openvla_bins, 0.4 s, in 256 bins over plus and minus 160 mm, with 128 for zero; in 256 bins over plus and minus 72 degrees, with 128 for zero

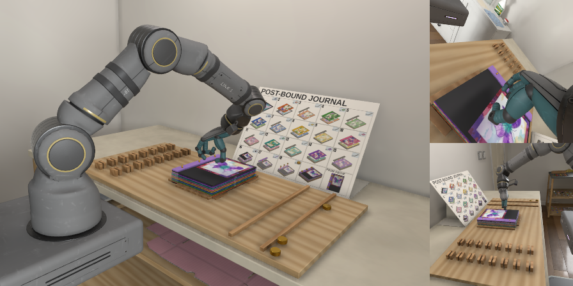R -12 54 1030, -5 96 27, -85 -19 50, 18, tips 14 18 91, 14 61 92, 5 36 62. Base. Camera 1254, 5 -96 -28

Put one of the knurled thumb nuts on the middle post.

159 149 52 129 103 121 58 128 128 128 128 128 128 128 128 128 128 128 128
